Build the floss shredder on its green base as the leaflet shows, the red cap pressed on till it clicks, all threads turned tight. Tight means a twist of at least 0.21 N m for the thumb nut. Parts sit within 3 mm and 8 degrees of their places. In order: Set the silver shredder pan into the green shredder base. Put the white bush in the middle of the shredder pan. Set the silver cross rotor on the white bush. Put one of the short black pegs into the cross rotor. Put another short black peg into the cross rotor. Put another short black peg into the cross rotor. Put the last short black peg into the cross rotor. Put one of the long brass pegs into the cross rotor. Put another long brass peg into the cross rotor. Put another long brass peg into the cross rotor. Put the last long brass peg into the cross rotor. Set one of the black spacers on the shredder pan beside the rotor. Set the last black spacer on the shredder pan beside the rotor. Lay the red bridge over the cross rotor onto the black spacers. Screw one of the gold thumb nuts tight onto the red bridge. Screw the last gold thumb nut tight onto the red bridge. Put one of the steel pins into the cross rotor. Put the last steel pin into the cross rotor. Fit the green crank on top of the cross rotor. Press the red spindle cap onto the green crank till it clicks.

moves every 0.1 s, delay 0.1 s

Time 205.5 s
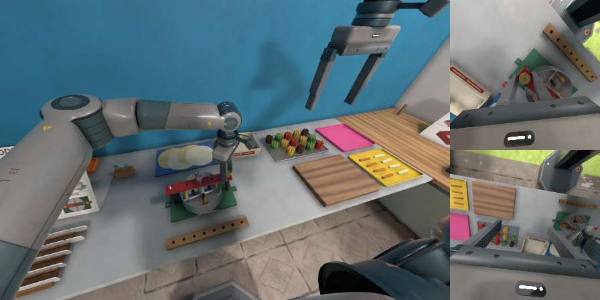C541 R574546350500600500404500473128e628484284 L500620346500600500476500403040e420542321

L499500499501438500500
L499500499500438499500e501491499
L500500499500438499500
L499501499500437500500
L500500498500437500500
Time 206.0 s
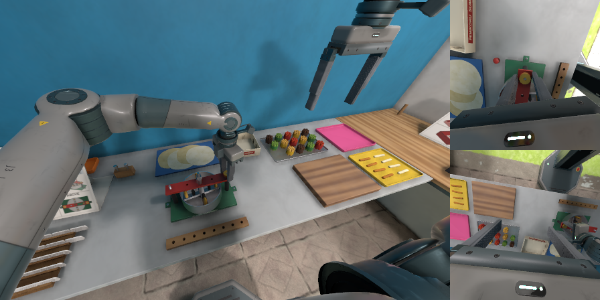C541 R574546350500600500404500473128e628484284 L500620346500600500567500426040e421538321

L499500499500437500500
L499500499500437500500
L499501499500438500500
L500500499501438500500
L499500499501438500500
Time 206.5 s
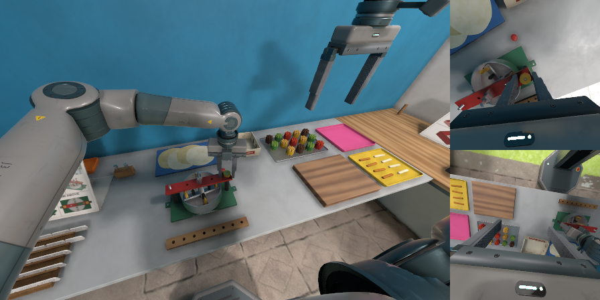C541 R574546350500600500404500473128e628484284 L500620346500600500600500505040e422535320

L499500498501437500500
L499501498500437500500e504488498
L500500498500437500500
L499500499500441500500
L499500499500459500500
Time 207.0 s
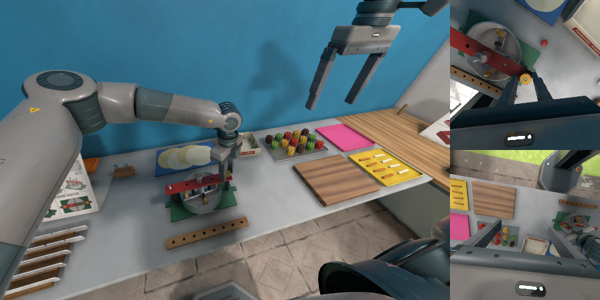C541 R574546350500600500404500473128e628484284 L500620346500600500551500586040e423530319

hold
hold
hold
hold
L500500498500500500460
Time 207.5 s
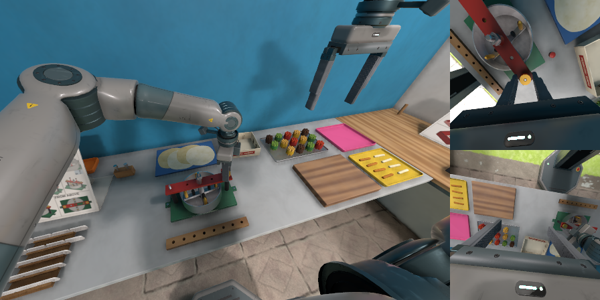C541 R574546350500600500404500473128e628484284 L500620346499600500518500598040e424528319

hold
hold
hold
L500501498500512499500
L500501498500533500500
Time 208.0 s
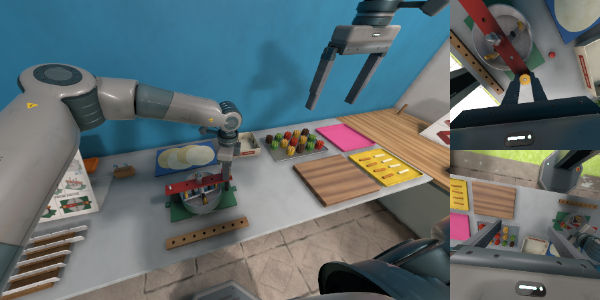C541 R574546350500600500404500473128e628484284 L500620346499600500518500598027e424528319

L500501498500551500500
L500501498500561500500
L500501498500563500500
L499500497500564500500
L499500497500564500500
